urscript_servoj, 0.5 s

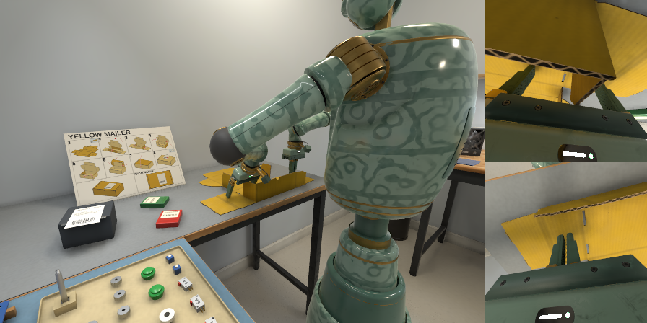R joints 66 41 -92 114 89 -92 115, 367 -145 50, 3 5 -100, 19 98 6, 5. L joints 56 34 -87 103 54 -80 90, 465 118 18, 44 -9 -90, 19 98 0, 110. Torso joints 418. Base. Camera -108 780 374, 62 -74 -25, -77 -64 -1
servoj([1.1546, 0.7100, -1.6126, 1.9915, 1.5505, -1.6075, 2.0001]) # right
rq_move(244) # right
servoj([0.9807, 0.5996, -1.5185, 1.7994, 0.9350, -1.3958, 1.5706]) # left
rq_move(1) # left
set_torso([0.418])
set_base([0.000, 0.000, 0.0000])

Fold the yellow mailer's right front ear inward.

servoj([0.9639, 0.9374, -1.6987, 2.3769, 1.0789, -1.6212, 2.2422]) # right
rq_move(255) # right
servoj([0.9624, 0.5966, -1.5281, 1.7853, 0.9018, -1.3734, 1.5714]) # left
rq_move(0) # left
set_base([0.000, 0.000, -0.0006])
